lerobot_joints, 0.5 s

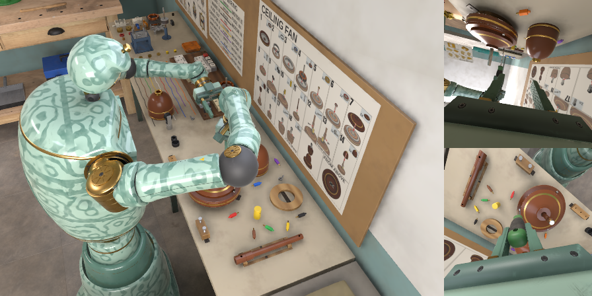R joints 118 29 -104 107 136 -100 57, 448 -109 237, 0 -4 -100, -75 66 -3, 31. L joints 51 57 -51 94 154 -67 -62, 500 178 184, 10 -95 -30, 99 10 0, 55. Torso joints 312. Base. Camera 104 -901 1103, 25 67 -70, 93 -36 -1
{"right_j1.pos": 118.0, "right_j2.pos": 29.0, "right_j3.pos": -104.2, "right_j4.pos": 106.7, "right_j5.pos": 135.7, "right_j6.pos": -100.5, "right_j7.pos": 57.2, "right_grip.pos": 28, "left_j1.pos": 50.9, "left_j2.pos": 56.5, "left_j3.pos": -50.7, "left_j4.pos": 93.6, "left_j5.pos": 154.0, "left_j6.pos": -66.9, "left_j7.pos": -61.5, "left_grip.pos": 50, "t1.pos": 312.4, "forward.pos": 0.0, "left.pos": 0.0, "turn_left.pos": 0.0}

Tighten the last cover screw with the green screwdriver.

{"right_j1.pos": 107.8, "right_j2.pos": 30.3, "right_j3.pos": -91.7, "right_j4.pos": 106.9, "right_j5.pos": 135.2, "right_j6.pos": -112.9, "right_j7.pos": 4.5, "right_grip.pos": 20, "left_j1.pos": 50.9, "left_j2.pos": 56.5, "left_j3.pos": -50.7, "left_j4.pos": 93.6, "left_j5.pos": 154.0, "left_j6.pos": -66.9, "left_j7.pos": -61.5, "left_grip.pos": 50, "t1.pos": 312.4, "forward.pos": 0.0, "left.pos": 0.1, "turn_left.pos": 0.0}
